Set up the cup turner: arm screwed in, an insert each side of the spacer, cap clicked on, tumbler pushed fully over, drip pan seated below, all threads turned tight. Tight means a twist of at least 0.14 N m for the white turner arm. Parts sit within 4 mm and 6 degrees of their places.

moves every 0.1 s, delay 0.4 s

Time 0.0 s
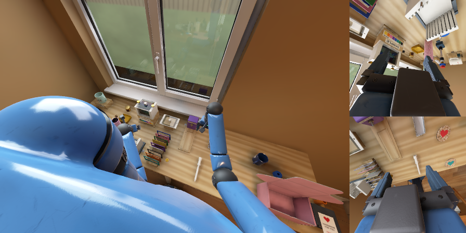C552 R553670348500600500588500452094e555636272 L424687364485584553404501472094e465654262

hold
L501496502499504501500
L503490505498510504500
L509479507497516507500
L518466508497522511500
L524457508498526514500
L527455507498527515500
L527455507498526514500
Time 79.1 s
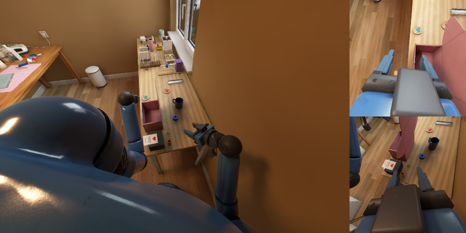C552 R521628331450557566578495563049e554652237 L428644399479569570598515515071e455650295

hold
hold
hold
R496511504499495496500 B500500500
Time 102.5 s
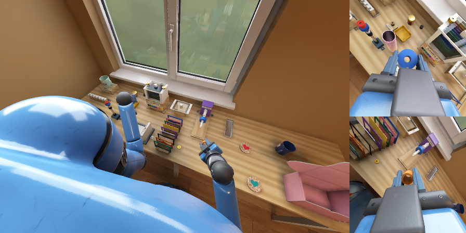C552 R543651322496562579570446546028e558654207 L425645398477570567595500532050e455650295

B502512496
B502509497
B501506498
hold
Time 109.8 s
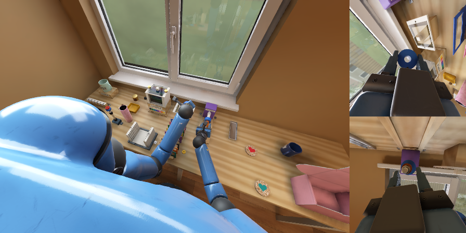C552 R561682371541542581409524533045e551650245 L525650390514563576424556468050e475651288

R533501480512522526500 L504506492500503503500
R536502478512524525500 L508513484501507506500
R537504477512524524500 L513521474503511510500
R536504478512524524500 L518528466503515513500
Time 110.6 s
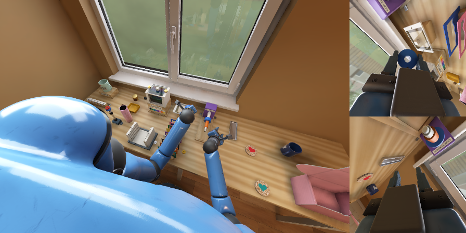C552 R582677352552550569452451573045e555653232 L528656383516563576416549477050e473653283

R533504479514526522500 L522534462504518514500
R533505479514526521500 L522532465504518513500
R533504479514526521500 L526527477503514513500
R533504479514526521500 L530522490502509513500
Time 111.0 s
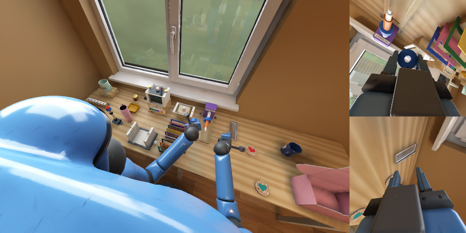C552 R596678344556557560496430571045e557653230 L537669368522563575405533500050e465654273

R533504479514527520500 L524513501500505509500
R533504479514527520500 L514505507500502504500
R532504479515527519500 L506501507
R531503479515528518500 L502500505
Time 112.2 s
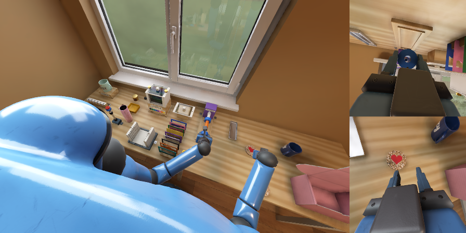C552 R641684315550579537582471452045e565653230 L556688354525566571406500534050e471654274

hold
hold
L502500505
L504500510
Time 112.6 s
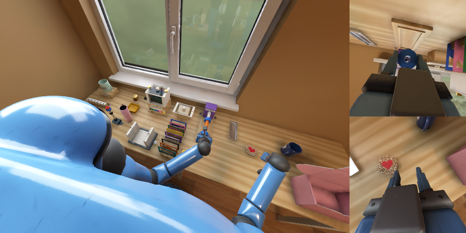C552 R648685310547581535572488431045e568652231 L556688354525566571406500534050e471654274

L505499511
L504499509
L503500509
L503499508
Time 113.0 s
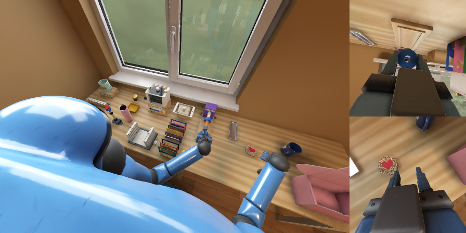C552 R648685310547581534571488430045e568652231 L556688355525565571406500534050e471654275

L502499504
L500500501
hold
hold
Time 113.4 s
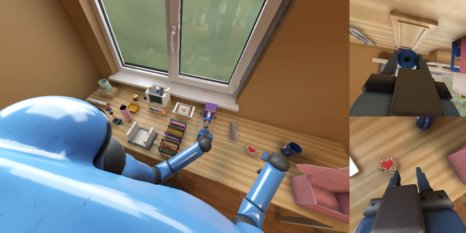C552 R648685310547581534571488430045e568652231 L558688359525566571406500534050e474653277

L501500504
L503500508
L504499509
L503499508500500500521
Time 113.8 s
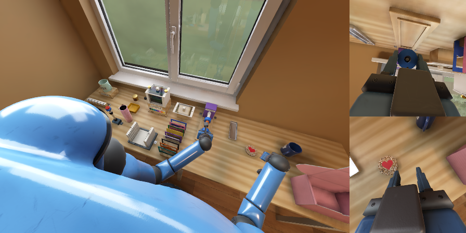C552 R648685310547581534571488431045e568652231 L559688361525566571406500534050e475653278

L502500504
hold
L500499500
hold
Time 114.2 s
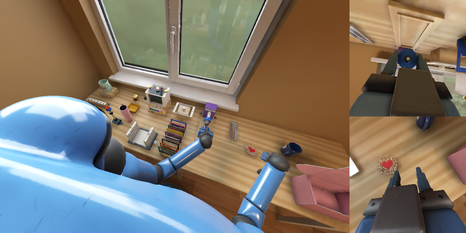C552 R648685310547581534571488431045e568652231 L560688363525565571406500534050e477652279

hold
hold
hold
L496498489
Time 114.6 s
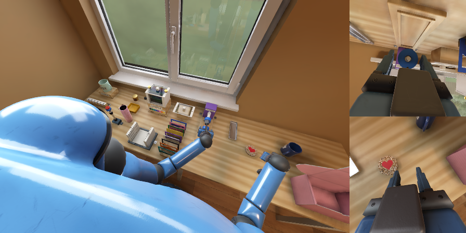C552 R648685310547581534571488431045e568652231 L560688365525566571406500534071e478652280

L492497478500500500475
R500499499 L488496469
R500498498 L486493466499499499500
R498495491502500502500 L484487473497494493500
R495492482503501505500 L484481483495487488500
R493487471504502507500 L490475492492480486500
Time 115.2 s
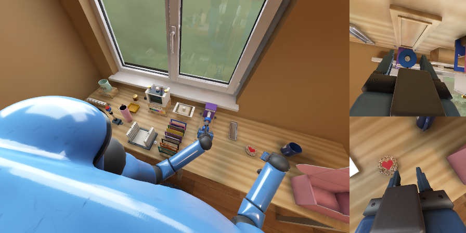C552 R648685310547581534571488431045e568652231 L559688361525566571406500534071e475653277

R492484466505503508500 L496470498489474485500
R492487471505502507500 L497467500488471484500
R495491480503501505500 L495466499489471482500
R498495490501501503500 L492466497490471482500
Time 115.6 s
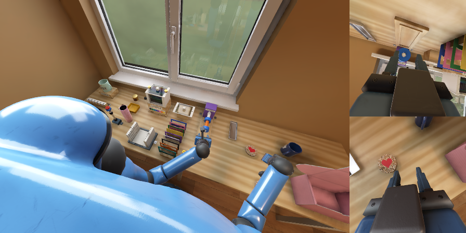C552 R648683306545582536571492430045e567653229 L552682348525566571404511524046e466654272

R499498497 L491469496490473483500
L494476497492479487500
L496483498495486491500
L498491499498493495500
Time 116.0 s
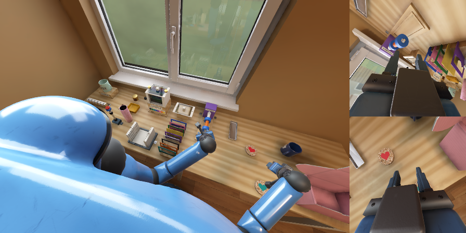C552 R644678294537583541569504428045e563654223 L549668347514573567409536480046e474653276

L499497500
hold
L500500500500500501500
L500500500
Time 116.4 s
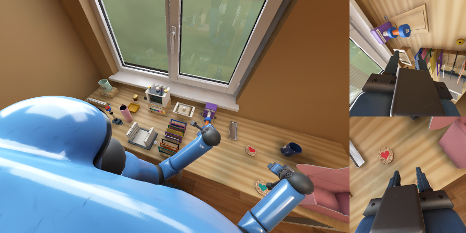C552 R644677293537584540569505427045e563654223 L547657346509578562429549449046e480652279

hold
B500501500
B500504500
B500511500
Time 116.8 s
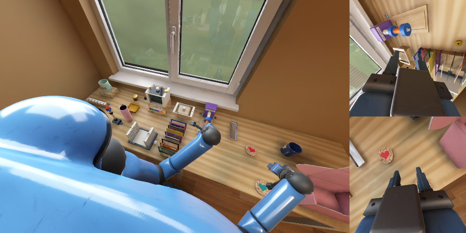C552 R644677293537584540569505427045e563654223 L547656346508578561431549447046e481652279

B499519500
B498527500
B498533500
B499539500
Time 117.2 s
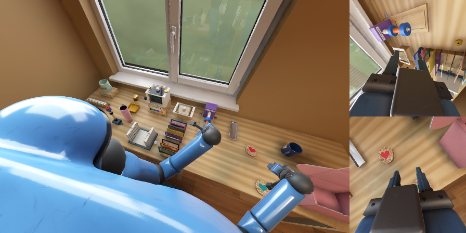C552 R644677293537584540569505427045e563654223 L546656346508578562431549447046e480652279

B498545500
B498550500
B498554500
B498557500
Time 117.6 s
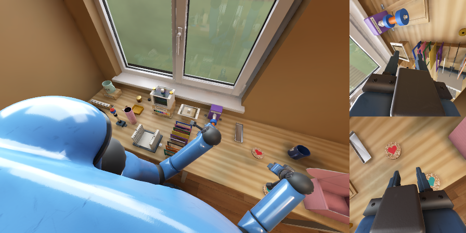C552 R644677293537584540569505427045e565654222 L546656346508578562431549447046e482652278

B497560500
B497561500
B497562500
B497561500
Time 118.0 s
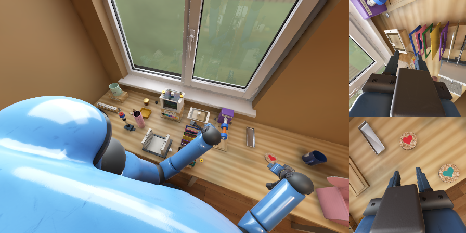C552 R644677293537584540569505427045e565654222 L546656346508578562431549447046e483652278

B497560500
B497558500
B498554500
B498550500
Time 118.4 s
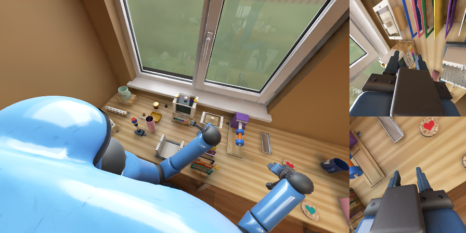C552 R644677293537584540569505427045e563654223 L547656346508578561431549447046e481652279

B498545500
B498540500
B498534500
B499527500
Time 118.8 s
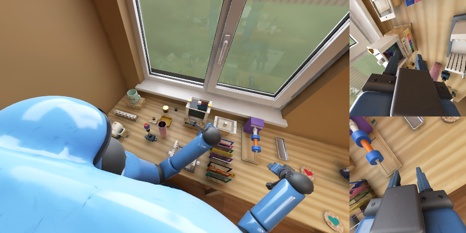C552 R645677293537584540569505427045e566654221 L547656346508578561431549447046e484652277

B499519500
B500512500
hold
hold
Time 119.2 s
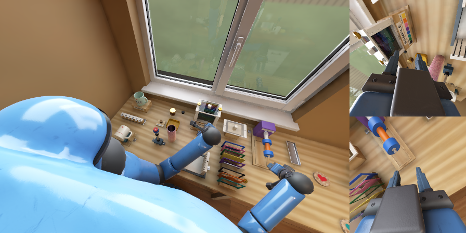C552 R644677293537584540569505427045e565654222 L547656345508578561431549447046e483652278

hold
hold
hold
hold
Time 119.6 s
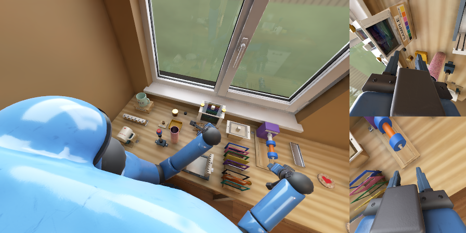C552 R644677293537584540569505427045e563654223 L547656345508578561431549447046e481652279

hold
hold
hold
L494503508498493495500
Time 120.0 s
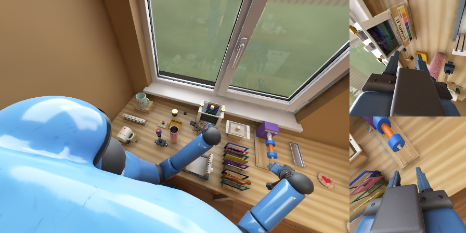C552 R644677293537584540569505427045e562654223 L546656346508578562431549447046e480652279

L486508518496486490500
L479513527495479485500
L474515533494472482500
L471516537493469480500
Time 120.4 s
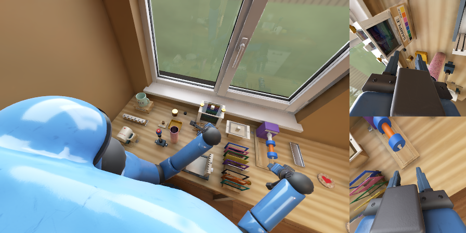C552 R644677293537584540569505427045e563654223 L546656346508579561432549446046e480652279

L471517538493469479500
L474517539492469479500
L476517541492469480500
L475515540494469480500
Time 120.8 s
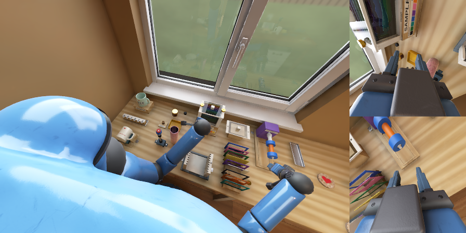C552 R644677293537584540569505427045e563654223 L536662359506582557469556423046e478652281

L475513538495469479500
L479511537496468480500
L485511536497468481500
L496515538498467482500
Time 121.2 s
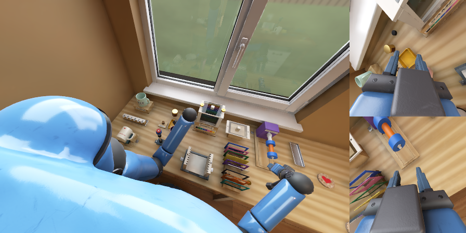C552 R644677293537584540569505427045e563654223 L525670377508586550526547415046e476651288

L506519541498466483500
L512526542500468483500
L514531538501471484500
L511528527502479489500
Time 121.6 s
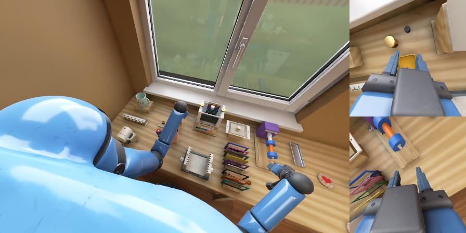C552 R644677293537584540569505427045e563654223 L517676393510587549575526439046e475649296

L507520517502489494500
L505511507501496497500
hold
hold
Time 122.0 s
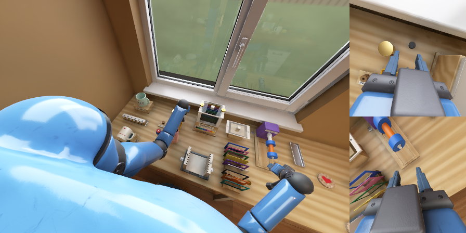C552 R644677293537584540569505427045e563654223 L521688411507585552598504480046e480644307

hold
hold
L506502507
L511505514
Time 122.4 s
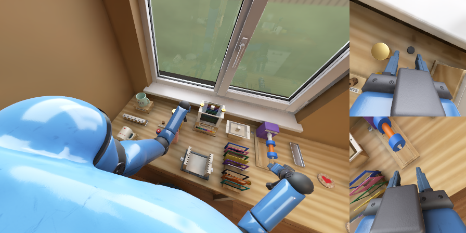C552 R644677293537584540569505427045e563654223 L522693414507584554599500487046e482642311

L510515515
L507524512
L504524508
L502520504
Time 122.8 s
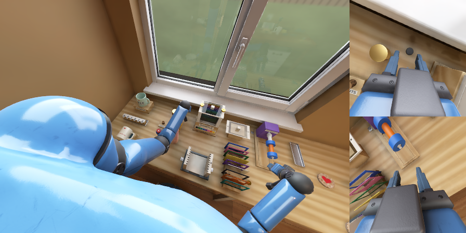C552 R644677293537584540569505427045e563654223 L524693416507584554599500487046e483641312

L500515502
L500511501
L500506501
hold
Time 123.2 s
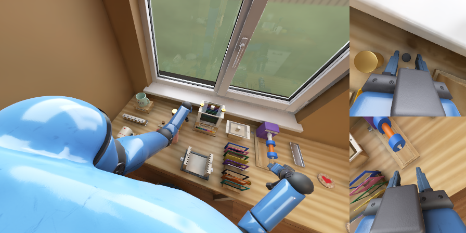C552 R644677293537584540569505427045e563654223 L527703421507584554599500486046e487635319

hold
L500499500500500500460
L500500500500500500460
L500500500500500500460
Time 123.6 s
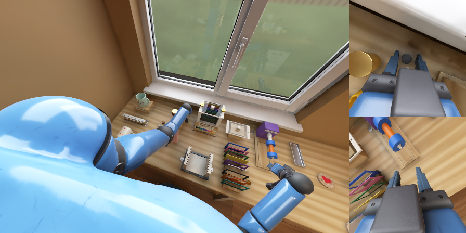C552 R644677293537584540569505427045e563654223 L527707421507584554599500486046e488632322

hold
L500499500500500500469
hold
hold
hold
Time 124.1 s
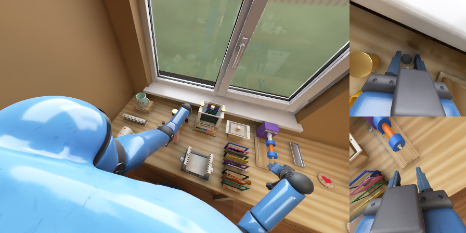C552 R644677293537584540569505427045e563654223 L527707422507584554599500486031e488632322

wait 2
L499489498
L498477495501502501500
L491469490502511508500
L483466485503521516500
L480468482504526520500
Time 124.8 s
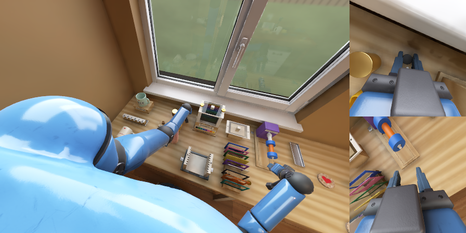C552 R644677293537584540569505427045e563654223 L527706421507584554599500486027e488632322

L481472479505528521500
L485474476505528522500
L489474473506528523500
L495475468507529522500
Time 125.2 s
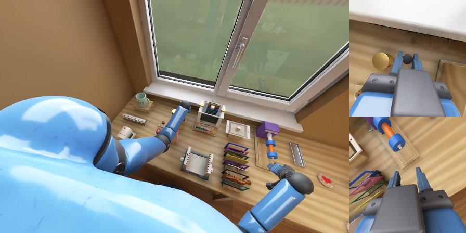C552 R644677293537584540569505427045e563654223 L522693416506583555592516466027e484640314

L501479463507529522500
L508483459508529521500
L515486456509529520500
L521488454509530520500
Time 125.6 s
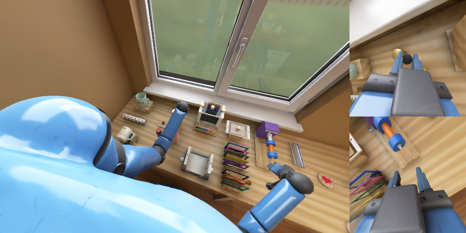C552 R644677293537584540569505427045e563654223 L516681405504580560560547435027e478647301

L526488454509530519500
L531488456510530518500
L534488459511531516500
L537488462512531515500
